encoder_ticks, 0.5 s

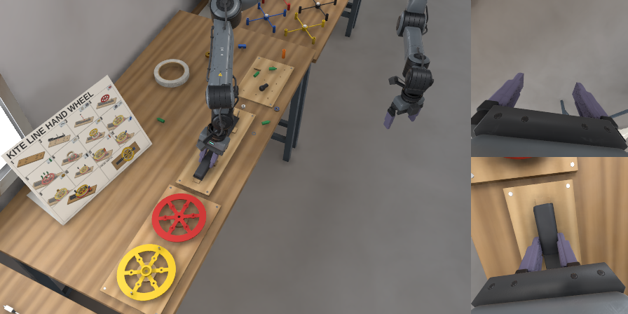R joints 31 74 -53 61 -57 -19 -66, 376 -733 842, 4 -31 -95, -70 -69 19, 31. L joints 16 -10 -31 84 0 -103 32, 462 -18 860, 0 0 -100, 0 100 0, 94. Torso joints 485. Base. Camera 1255 -945 2097, -55 20 -81, 34 94 0
2405,2887,1447,2746,1396,1831,1298,31,2233,1935,1700,3006,2046,874,2414,94,485,0,0,2048

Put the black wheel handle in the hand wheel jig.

2323,2933,1463,2756,1504,1994,1310,0,2233,1935,1701,3005,2046,874,2414,94,485,0,0,2048
